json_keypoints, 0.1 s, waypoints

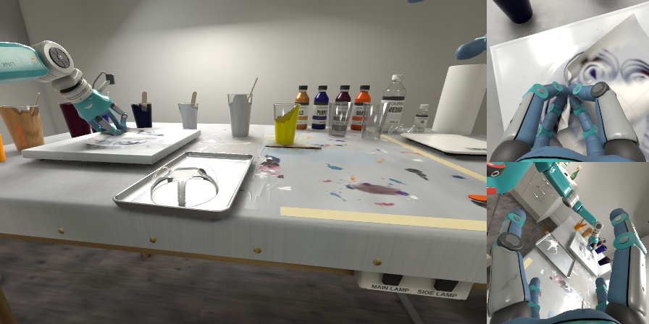R 442 -167 1010, -18 97 -17, 98 19 1, 126, tips 0 -73 123, 72 0 123, 0 72 123, -72 0 123. L 737 453 791, 61 -18 -77, 31 -84 44, 5, tips 0 10 121, 7 0 120, 0 -9 120, -8 0 120. Camera 172 13 901, 94 13 -32, 14 -99 0
{"right": {"points": [463.7, -283.4, 1030.4, 369.9, -180.9, 1009.6, 513.4, -153.5, 1010.7], "thumb": [0.0, -72.5, 123.2], "index": [72.4, 0.0, 123.3], "middle": [0.0, 72.4, 123.3], "ring": [-72.4, 0.0, 123.3]}, "left": {"points": [663.2, 474.4, 883.7, 740.7, 442.4, 797.0, 733.1, 463.5, 786.0], "thumb": [0.0, 9.9, 120.8], "index": [6.9, 0.0, 119.6], "middle": [0.0, -8.5, 120.2], "ring": [-7.7, 0.0, 119.9]}}

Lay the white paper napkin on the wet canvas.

{"right": {"points": [463.4, -283.2, 1031.0, 369.6, -180.7, 1010.1, 513.1, -153.2, 1011.4]}, "left": {"points": [665.7, 475.7, 885.9, 742.6, 443.0, 798.8, 734.7, 464.9, 787.4], "thumb": [0.0, 15.0, 121.5], "index": [13.7, 0.0, 120.9], "middle": [0.0, -13.2, 121.1], "ring": [-13.5, 0.0, 121.2]}}
